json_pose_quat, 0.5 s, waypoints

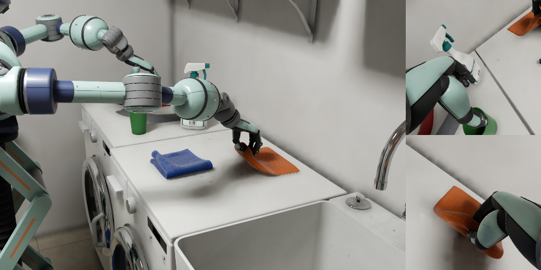R 788 -164 49, 7 0 -100, 100 0 7, 5, tips 16 42 120, 20 61 124, 4 62 124, -12 60 122. L 562 194 190, 1 0 -100, -100 4 -1, 70, tips 15 -4 124, 21 -89 126, 4 -89 125, -12 -90 121. Camera 66 -1330 656, 40 83 -37, 90 -43 2
{"right": {"position": [0.788, -0.164, 0.049], "rotation": [0.023, 0.706, 0.707, 0.025], "gripper": 0.005, "thumb": [0.016, 0.042, 0.120], "index": [0.020, 0.061, 0.124], "middle": [0.004, 0.062, 0.124], "ring": [-0.012, 0.060, 0.122]}, "left": {"position": [0.562, 0.194, 0.190], "rotation": [0.003, -0.693, 0.721, -0.002], "gripper": 0.070, "thumb": [0.015, -0.004, 0.124], "index": [0.021, -0.089, 0.126], "middle": [0.004, -0.089, 0.125], "ring": [-0.012, -0.090, 0.121]}}

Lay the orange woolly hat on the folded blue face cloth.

{"right": {"position": [0.762, -0.157, 0.109], "gripper": 0.000, "thumb": [0.018, 0.060, 0.113], "index": [0.020, 0.043, 0.119], "middle": [0.005, 0.053, 0.121], "ring": [-0.012, 0.055, 0.122]}, "left": {"position": [0.561, 0.194, 0.190], "rotation": [0.004, -0.693, 0.721, -0.002], "index": [0.021, -0.088, 0.126], "middle": [0.004, -0.088, 0.125]}}
